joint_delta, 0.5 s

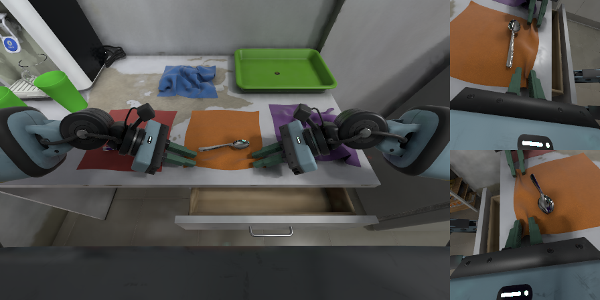R joints 113 59 -90 124 -69 37 -43, 434 -84 138, -1 82 -58, 100 0 0, 17. L joints 111 59 -88 124 -71 38 -41, 436 87 138, 1 -81 -59, -100 -1 0, 16. Torso joints 238. Base. Head 0 57. Camera 233 0 496, 54 0 -84, 0 -100 0

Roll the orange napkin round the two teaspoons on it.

R501495499491501508500490 L500496500492500505498490 B500500500 E499499
